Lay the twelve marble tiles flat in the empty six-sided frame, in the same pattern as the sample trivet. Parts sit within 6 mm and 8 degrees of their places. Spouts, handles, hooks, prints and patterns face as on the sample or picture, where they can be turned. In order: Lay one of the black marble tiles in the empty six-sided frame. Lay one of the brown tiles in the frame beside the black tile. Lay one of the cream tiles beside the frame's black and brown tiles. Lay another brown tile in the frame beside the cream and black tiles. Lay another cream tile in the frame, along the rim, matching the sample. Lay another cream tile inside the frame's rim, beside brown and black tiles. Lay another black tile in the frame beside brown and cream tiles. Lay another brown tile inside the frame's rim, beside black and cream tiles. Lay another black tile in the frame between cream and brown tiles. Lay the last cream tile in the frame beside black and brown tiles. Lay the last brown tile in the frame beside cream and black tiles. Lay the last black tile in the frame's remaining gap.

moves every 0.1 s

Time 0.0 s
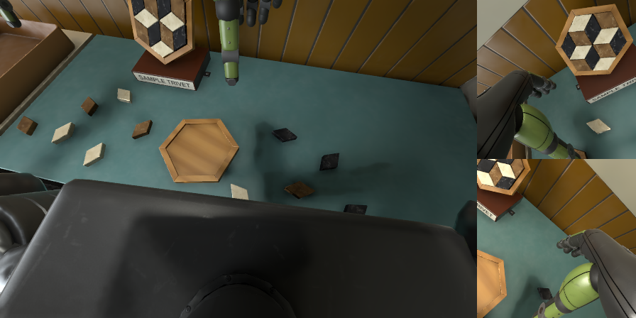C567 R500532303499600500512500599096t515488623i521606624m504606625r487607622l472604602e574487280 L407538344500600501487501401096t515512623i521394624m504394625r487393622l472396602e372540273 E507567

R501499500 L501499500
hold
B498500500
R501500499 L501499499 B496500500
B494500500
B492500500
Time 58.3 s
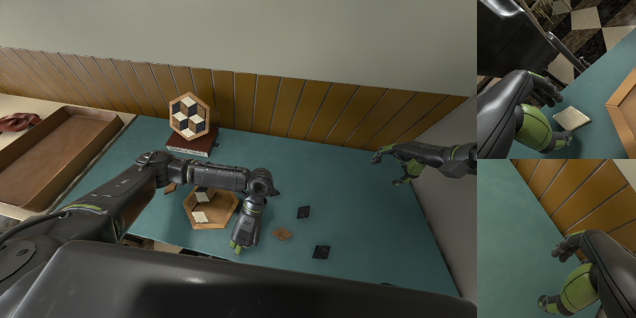C555 R611603312500600500478500598061t515509624i524584626m507585625r490540566l479539559e632554215 L502645275499600500536501593044t515483625i523424626m506423626r490459565l479461559e441596308 E507554

L504510497501502499500r500501501
hold
hold
hold
L498504498
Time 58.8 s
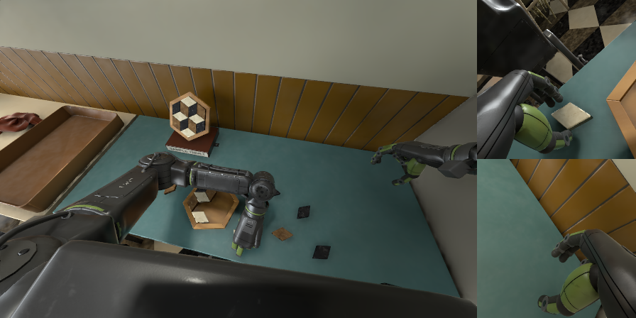C555 R611602312500600500478500598061t515509624i524584626m507585625r490540566l479539559e632554215 L503647275500600500537500593044t515483625i523424626m506423626r490460566l479462559e443597308 E507554

L497509497
L497512497
L498512498500501500500
L499508499
L500503499t500494500i500506500m500506500
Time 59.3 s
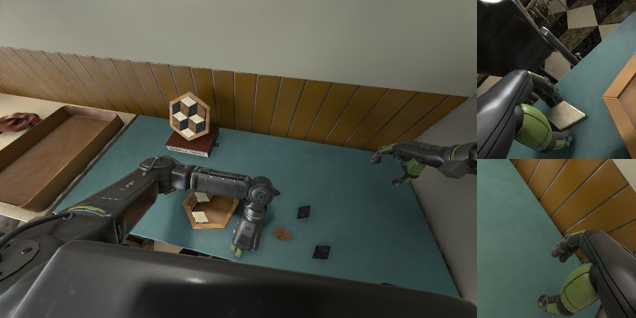C555 R611602312500600500478500598061t515509624i524584626m507585625r490540566l479539559e632554215 L502653274500600500538500593044t515483625i523424626m506423626r490460566l479462559e442599306 E507554

hold
L500499499t500494500i500506500
L500499499t500498499i500502499m500501499
L500498499t501493498i500503499m500502499r500500499l500499500
L499492499t501489498i500505499m500504499r500500497l500499498
L499484500500499500500t501486497i500506499m500506498l501500497
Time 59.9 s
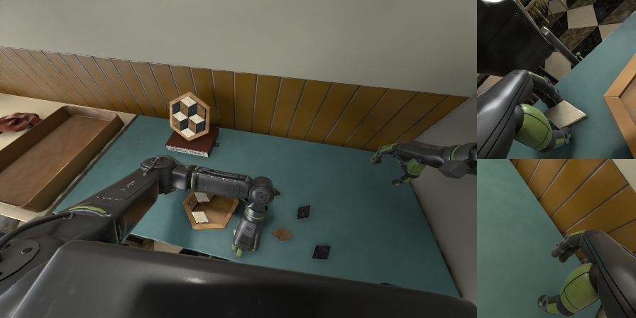C555 R611602312500600500478500598061t515509624i524584626m507585625r490540566l479539559e632554215 L503652274500600500538500593035t515478624i524428625m506428625r490460565l479461559e443599306 E507554

L496473506501497500500i499507499r500500497l501499497
L493466514501495500500r500500497l501499498
L487473528502492499500t501488498r500500497l501500498
L481486541502490499500r500500497l500500498
L478494547502489500500
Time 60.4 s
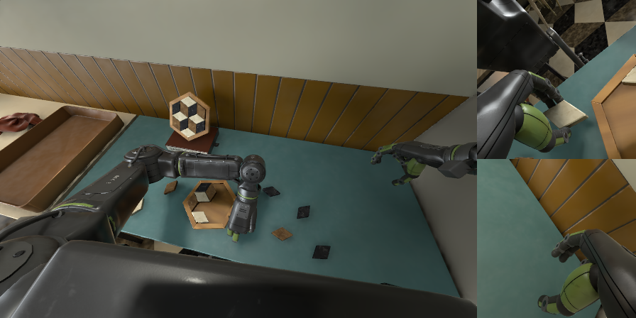C555 R611602312500600500478500598061t515509624i524584626m507585625r490540566l479539559e632554215 L499640283501600502529497596034t515478624i524428626m506428625r490460561l479460555e434592310 E507554

L479498548503488500500r500499497l500500498
L479499548504488499500
L479500548504488499500r500499498l500499498
L480502546503490500500
L481504542502492500500r500499498e490490502
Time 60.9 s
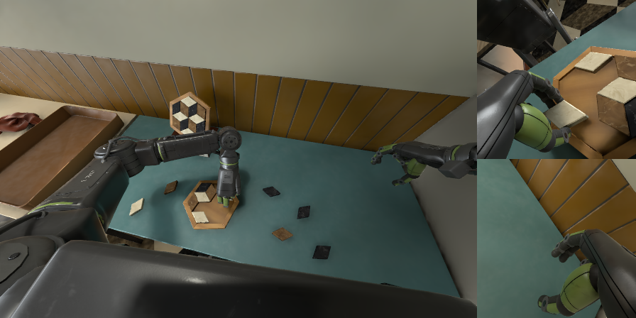C555 R611602312500600500478500598061t515509624i524584626m507585625r490540566l479539559e632554215 L487639312500600508505492600034t515478625i524429626m506428625r490459558l479459552e422586310 E507554

L486508530502494500500e495494501
L491511518502496500500m500505499r499499499l500499499e498499500
L495507508
hold
hold
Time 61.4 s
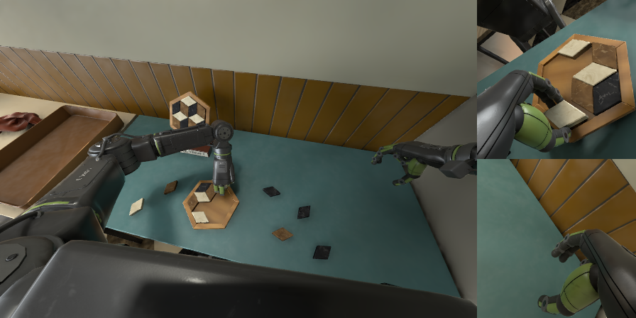C555 R611602312500600500478500598061t515509624i524584626m507585625r490540566l479539559e632554214 L483643322500600510499490600034t515478625i524428626m506428625r490458556l478458551e420584310 E507554

hold
L500502497502500502500
L500506495503499503500
L500509495502499502500
L499510497
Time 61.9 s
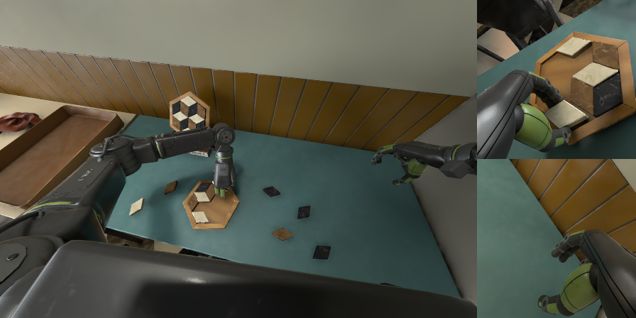C555 R611602312500600500478500598061t515509624i524584626m507585625r490540566l479539559e632554215 L483645321497599512498488599034t515478625i524428626m506428625r490458556l478458551e421585310 E507554

L499509499
L499506500500500500500
L500503500
L500502499
L499500499
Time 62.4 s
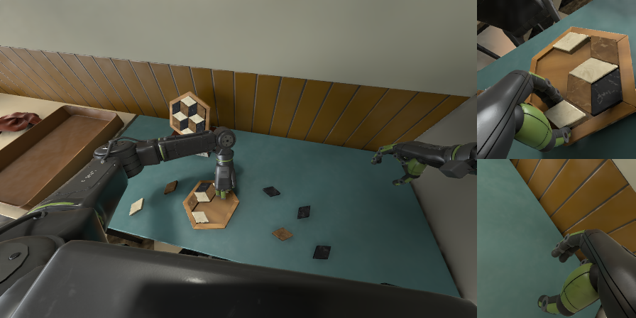C555 R611602312500600500478500598061t515509624i524584626m507585625r490540566l479539559e632554215 L483649321497599512498487599034t515478625i524428626m506428625r490458556l478458551e422587310 E507554

Lt501491498i500505499m500504499r500499500
L499499501t500497500i500502500m500501500
L499499502t500501500i500499500m500499500r500501500
Lt500503500i500497500m500497500r500501500
L499498500t500504500i500495500m500495500
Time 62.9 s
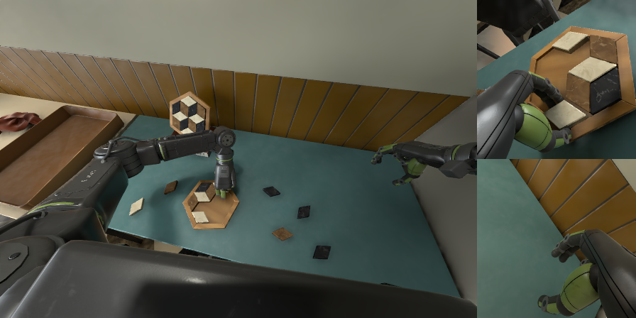C555 R611602312500600500478500598061t515509624i524584626m507585625r490540566l479539559e632554215 L483649321497599512498488599039t515480625i524426626m506426625r490458556l478458551e422587310 E507554

L499492499
L501484499t500503500m500499500r500501502l500501501
L512478499499498500500r500501506l501503503
L526476499498497500500t500501500m500501500l501502505
L540483499498496499500l500501503
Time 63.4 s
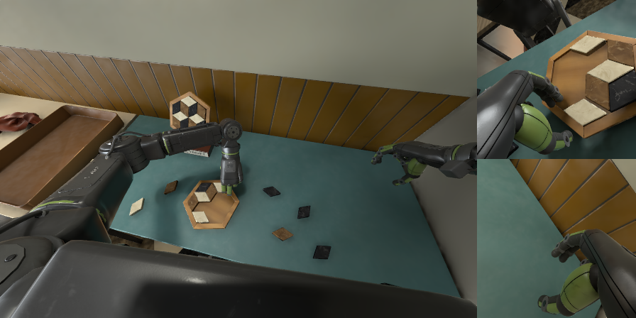C555 R611602312500600500478500598061t515509624i524584626m507585625r490540566l479539559e632554215 L491640321497599510495489599045t514483625i524423626m506424625r490460562l479461555e426585312 E507554

L548492499497494498500i500501500r500500502l500500502
L551497498497493498500t501499500r500500502l500500502
L552499498497493499500r500500502e547500503
L552499498497493498500r500500502e548498501
L551500498497494498500r500500502l501500502e548498497
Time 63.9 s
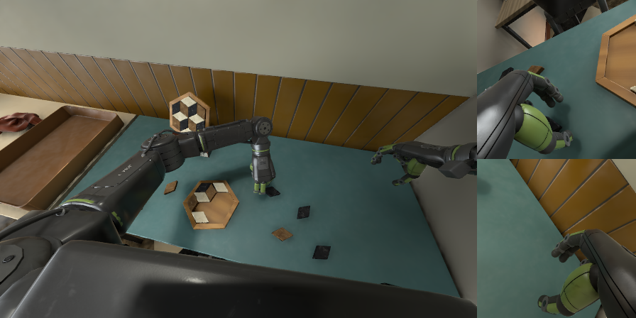C555 R611602312500600500478500598061t515509624i524584626m507585625r490540566l479539559e632554215 L517639320498600504484495599044t515483625i524424626m506424625r490459564l478461557e449585314 E507554

L546507498497494498500r500500502e547499494
L540514498498495498500e543497493
L527517498499497499500l500500501e532497493
L514516499500498499500l500500501
L504510500
